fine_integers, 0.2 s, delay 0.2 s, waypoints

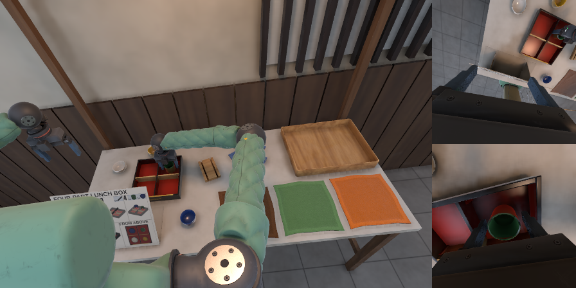R 816 -10 835, 0 0 -100, -12 -99 0, 74. L 655 322 1230, 0 0 -100, 0 -100 0, 110. Base. Camera -28 -251 1878, 67 -3 -74, -16 -98 -10
81617,-965,83521,-31350,1847,24,7412,65502,32191,123010,31402,3,-32,11000,0,0,0

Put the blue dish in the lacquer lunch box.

81520,-1114,85457,-31380,1797,-135,7412,65480,32183,123016,31411,3,-19,11000,33,0,0
